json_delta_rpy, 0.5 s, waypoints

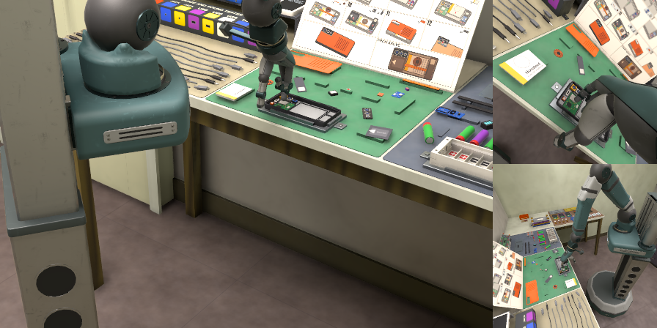R 404 262 44, -17 -12 -98, 80 56 -21, 50, tips 15 2 124, 15 91 125, 6 43 75. Base. Camera -100 -1131 767, 26 82 -51, 95 -30 0

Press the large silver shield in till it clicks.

{"arm": {"position": {"x": -0.2, "y": 1.0, "z": -20.9}, "grip": 0.53, "thumb": {"thumb_x": 0.4, "thumb_y": -0.6, "thumb_z": 0.0}, "index": {"index_x": -0.3, "index_y": 1.1, "index_z": -0.1}, "middle": {"middle_x": -0.3, "middle_y": 0.1, "middle_z": -0.5}}}
